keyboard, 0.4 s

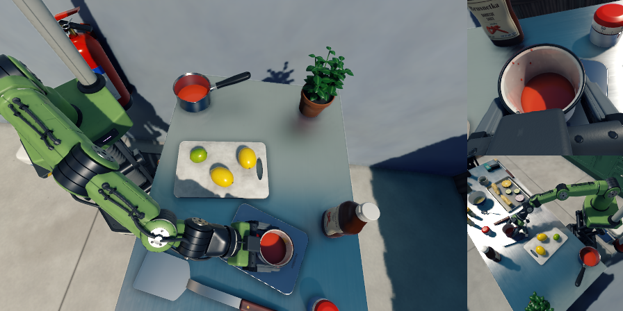R 123 600 21, 86 51 -7, -8 -1 -100, 83. Camera 659, 3 90 43, 100 -3 0

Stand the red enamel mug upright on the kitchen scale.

> z11
